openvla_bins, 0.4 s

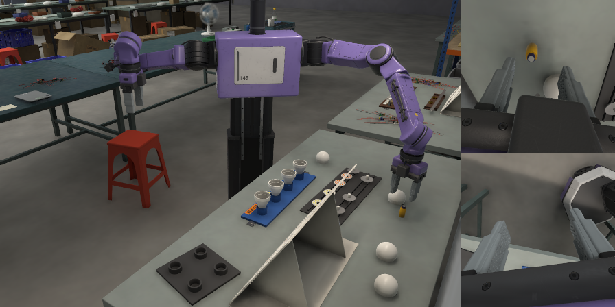R -340 -170 1383, 1 90 43, 16 -42 89, 75. L 572 131 1288, 1 90 44, -61 -34 71, 56. Base. Camera 770, -1 -90 -43

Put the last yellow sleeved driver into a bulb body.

128 128 128 128 128 128 203 131 129 127 128 128 128 152 128 128 128
